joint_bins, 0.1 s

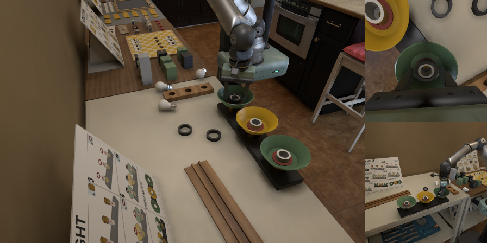R joints 92 44 76 114 -49 63 -140, 403 -262 906, 0 0 -100, -55 -84 0, 59. Torso joints 455. Base. Camera 1055 -657 1424, -73 21 -65, 30 95 -3

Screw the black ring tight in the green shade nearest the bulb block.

129 129 129 128 127 129 121 138 128 128 128 128
